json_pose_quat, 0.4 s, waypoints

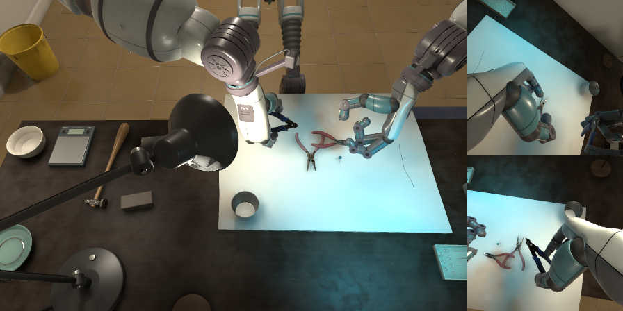R 667 -26 143, -51 41 -76, 78 -15 -60, 27, tips 22 24 153, 22 89 155, 9 55 82. L 686 129 140, -9 -87 -48, -68 -30 67, 25, tips 24 -27 133, 25 -89 135, 9 -54 92. Camera 1100 -86 741, -50 -5 -87, -3 100 -5
{"right": {"position": [0.667, -0.026, 0.143], "rotation": [0.337, -0.754, -0.557, 0.086], "gripper": 0.027, "thumb": [0.022, 0.024, 0.153], "index": [0.022, 0.089, 0.155], "middle": [0.009, 0.055, 0.082]}, "left": {"position": [0.686, 0.129, 0.140], "rotation": [0.486, 0.792, -0.338, 0.149], "gripper": 0.025, "thumb": [0.024, -0.027, 0.133], "index": [0.025, -0.089, 0.135], "middle": [0.009, -0.054, 0.092]}}

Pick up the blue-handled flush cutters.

{"right": {"position": [0.678, -0.052, 0.139], "rotation": [0.210, -0.746, -0.622, 0.111], "gripper": 0.012, "thumb": [0.023, 0.028, 0.153], "index": [0.022, 0.083, 0.154]}, "left": {"position": [0.686, 0.133, 0.123], "rotation": [0.362, 0.837, -0.396, 0.108], "gripper": 0.022, "thumb": [0.024, -0.028, 0.133], "index": [0.025, -0.087, 0.135], "middle": [0.009, -0.055, 0.093]}}
